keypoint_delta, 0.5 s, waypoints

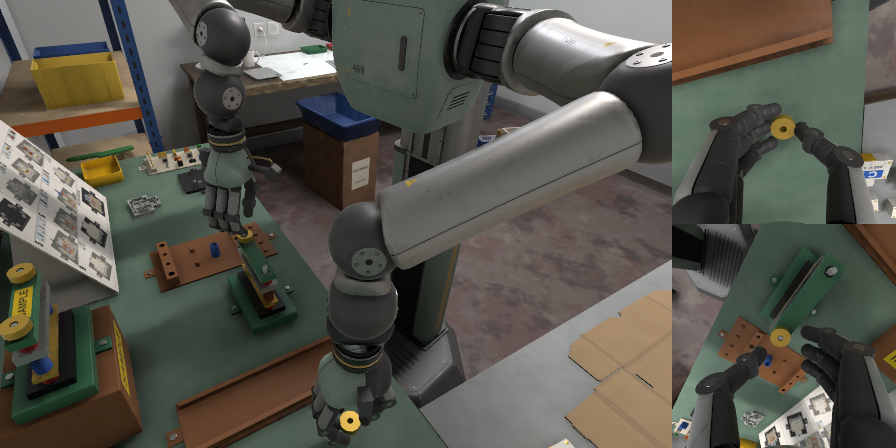R -178 426 617, -1 100 1, -34 0 -94, 39, tips 0 -29 145, 23 28 147, 0 28 147, -23 28 147. L 24 548 300, -2 100 0, 98 2 20, 24, tips 0 21 145, 23 -12 145, 0 -21 147, -23 -14 146. Base. Camera 600, 0 58 81, 100 0 0

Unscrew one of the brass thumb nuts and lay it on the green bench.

R500499500499500495501500504t500500500i500500500m500500500r500500500 L500534501483499496514499502t500494499i500500500m500509498r500500500 B500500500
